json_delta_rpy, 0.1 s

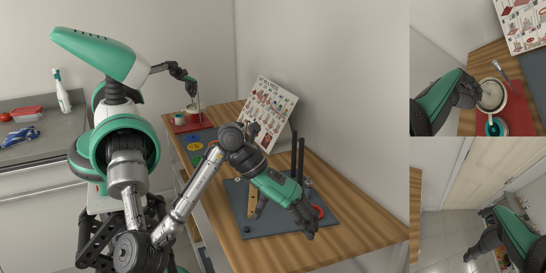R 334 -560 326, -1 0 -100, 77 -64 -1, 96, tips 15 -12 123, 21 106 124, 4 106 125, -13 107 122, -28 104 102. L 443 725 178, 0 -2 -100, -92 -39 0, 0, tips 15 -45 121, 21 -55 125, 4 -54 124, -12 -57 122, -28 -59 110. Base. Camera 58 -1062 816, 21 87 -44, 96 -28 -8

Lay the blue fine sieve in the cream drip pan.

{"left": {"position": {"x": 2.5, "y": 1.8, "z": -5.2}, "grip": 0.03}}
